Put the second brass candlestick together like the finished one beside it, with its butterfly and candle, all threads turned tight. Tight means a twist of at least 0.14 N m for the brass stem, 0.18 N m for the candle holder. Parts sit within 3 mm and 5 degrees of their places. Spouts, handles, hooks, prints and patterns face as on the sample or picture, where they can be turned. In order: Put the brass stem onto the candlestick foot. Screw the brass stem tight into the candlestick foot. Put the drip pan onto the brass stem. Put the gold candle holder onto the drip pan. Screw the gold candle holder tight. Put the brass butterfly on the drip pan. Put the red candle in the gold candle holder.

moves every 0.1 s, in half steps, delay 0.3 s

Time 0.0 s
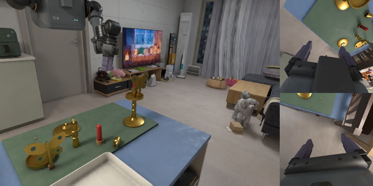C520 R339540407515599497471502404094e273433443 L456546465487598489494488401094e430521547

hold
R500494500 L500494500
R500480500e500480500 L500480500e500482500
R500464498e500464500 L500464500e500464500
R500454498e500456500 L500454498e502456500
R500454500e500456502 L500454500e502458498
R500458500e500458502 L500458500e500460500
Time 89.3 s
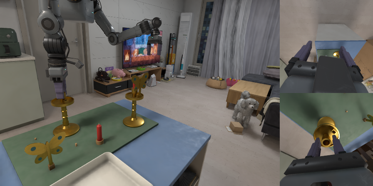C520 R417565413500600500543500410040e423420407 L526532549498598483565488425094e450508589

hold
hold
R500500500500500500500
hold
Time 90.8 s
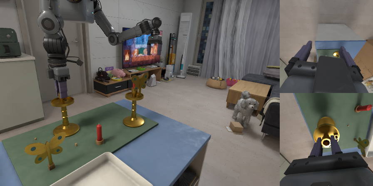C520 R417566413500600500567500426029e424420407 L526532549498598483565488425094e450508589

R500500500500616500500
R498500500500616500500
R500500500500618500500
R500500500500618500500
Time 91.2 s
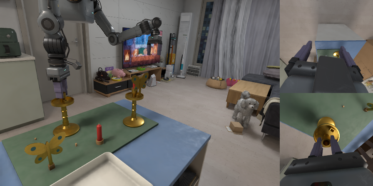C520 R417566413500600500477500403029e419420406 L526532549498598483565488425094e450508589

R498500500500616500500
R498500500500616500500
R498500500500618500500
R498500500500618500500
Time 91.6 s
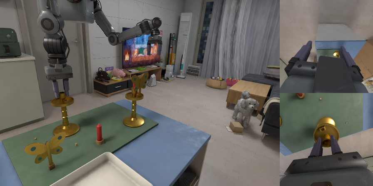C520 R417566413500600500410500457029e415420406 L526532549498598483565488425094e450508589

R498500500500616500500
R498500500500616500500
R498502500500618500500
R498502500500618500500
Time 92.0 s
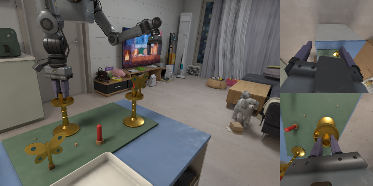C520 R417566413500600500410500544029e412421405 L526532549498598483565488425094e450508589

R498502500500616500500
R498502500500616500500
R498502500500618500500
R498502500500618500500
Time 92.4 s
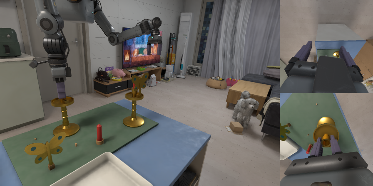C520 R417566413500600500468500595029e410421405 L526532549498598483565488425094e450508589

R498502500500618500500
R498502500500608500500
R498502500500566500500
R498502502500524500500
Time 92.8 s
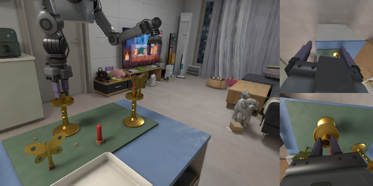C520 R417566413500600500563500578029e407421405 L526532549498598483565488425094e450508589

hold
hold
R498502500500496500512
R498502500500494500500
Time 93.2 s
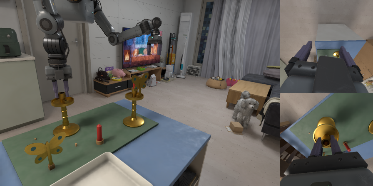C520 R417566413500600500589500545029e406421405 L526532549498598483565488425094e450508589

R498502500500486500500
R498502500500476500500
R498502500500456500500
R502500500500434500500
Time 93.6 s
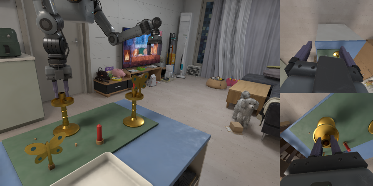C520 R417566413500600500588500548029e406421405 L526532549498598483565488425094e450508589

R502500500500412500500
R502500500500398500500
R500500500500394500500
R500498500500392500500
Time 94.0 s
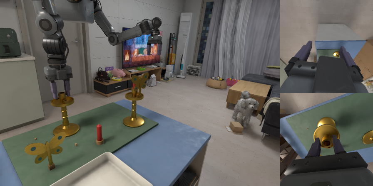C520 R417566413500600500562500579041e408421405 L526532549498598483565488425094e450508589

R500500500500392500500
R500500500500392500500
R500500500500392500500
R500500500500392500500
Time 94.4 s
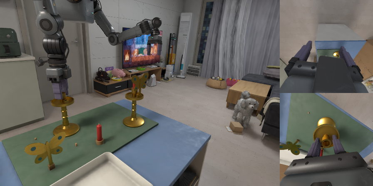C520 R417566413500600500485500599041e410421405 L526532549498598483565488425094e450508589

R500500500500392500500
R500500500498390500500e520498501
R500500500498390500500
R500500500500392500500
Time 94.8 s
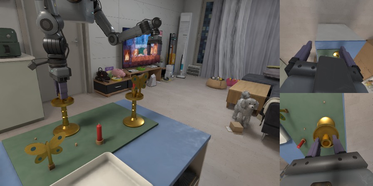C520 R417566413500600500417500556041e412421405 L526532549498598483565488425094e450508589

R500500500500392500500
R500500498500392500500
R502500500500392500500
R500500500500392500500
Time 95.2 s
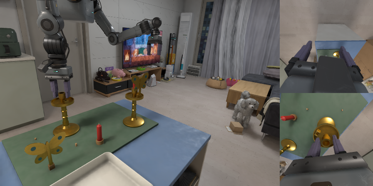C520 R417566413500600500403500475041e416421406 L526532549498598483565488425094e450507589

R500500500500392500500
R500500500500392500500
R500500500500392500500
R498500500500392500500
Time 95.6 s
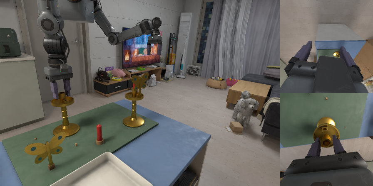C520 R417566413500600500453500412041e419421406 L526532549498598483565488425094e450507589

R500500500500392500500
R500500500500392500500
R500500500500392500500
R500500500500400500500e521500505
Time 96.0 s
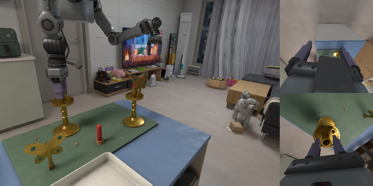C520 R417566413500600500523500403041e421421406 L526532549498598483565488425094e450507589

R500500500500438500500
R500500500500478500500
hold
R500500500
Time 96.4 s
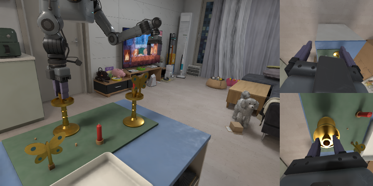C520 R417566413500600500589500454041e425421408 L526532549498598483565488425094e450508589

R500500500500502500479
hold
R500500500500504500500
R500500500500512500500
R500500502502524500500
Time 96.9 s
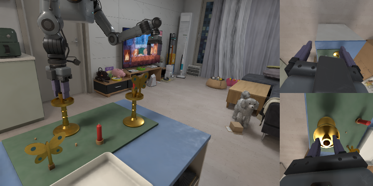C520 R417566413500600500591500458041e426421408 L526532549498598483565488425094e450508589

R500500502500544500500
R500500502500566500500
R500500500500586500500
R500500500500600500500
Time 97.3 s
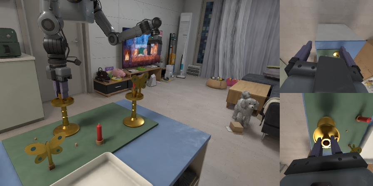C520 R417566413500600500584500445029e425421407 L526532549498598483565488425094e450508589

R500500500500608500500
R500500500500610500500
R500500500500608500500
R500500500500608500500
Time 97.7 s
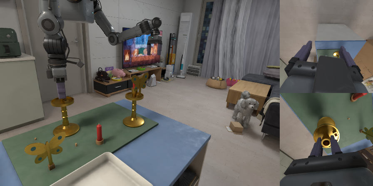C520 R417566413500600500530500405028e421421407 L526532549498598483565488425094e450508589

R500500500500610498500
R500500500500610500500
R500502500500608500500
R498502500500608500500
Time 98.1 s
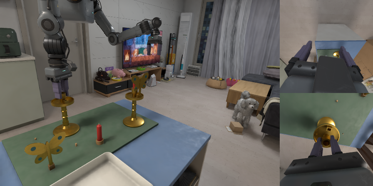C520 R417566413500600500449500414028e418421406 L526532549498598483565488425094e450508589

R498502500500608500500
R498502500500608500500
R498502500500608500500
R498502500500610500500
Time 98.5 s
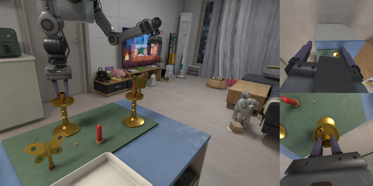C520 R417566413500600500402500479028e415421405 L526532549498598483565488425094e450508589

R498502500500610500500
R498502500500608500500
R498502500500608500500
R498502500500608500500
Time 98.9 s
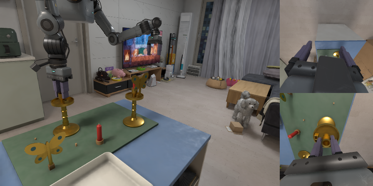C520 R417566413500600500413500550028e413421405 L526532549498598483565488425094e450508589

R498502500500608500500
R498502500500610500500
R498502500500610500500
R500502500500608500500
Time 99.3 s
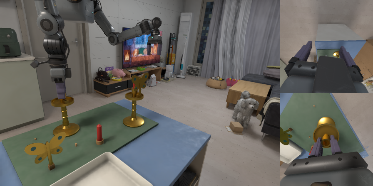C520 R417566413500600500488500599028e409421405 L526532549498598483565488425094e450508589

R500502500500590500500
R500502500500568500500
R500502500500550500500
R500500498500534500500
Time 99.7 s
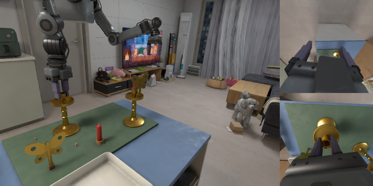C520 R417566413500600500563500578030e407422405 L526532549498598483565488425094e450508589

R500500498500516500500
R498500500
hold
R498500500500500500500
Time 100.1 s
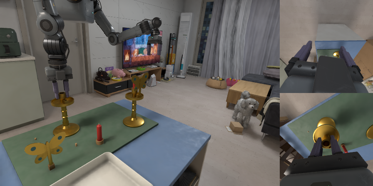C520 R417567413500600500585500553029e407422405 L526532549498598483565488425094e450508589

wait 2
R498500500500514500500
R498500500500526500500
R500500500500520500500
R500500498
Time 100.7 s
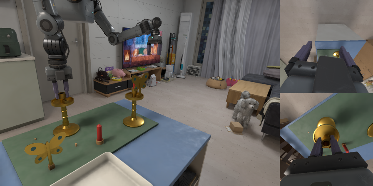C520 R417567413500600500585500552028e407422405 L526532549498598483565488425094e450508589

hold
hold
hold
R500500498500502500517
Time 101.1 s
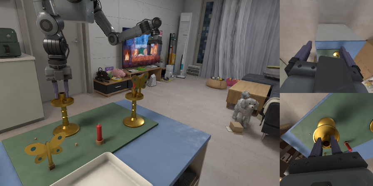C520 R417567413500600500591500542029e406422405 L526532549498598483565488425094e450508589

hold
hold
hold
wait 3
R500498502500498500500
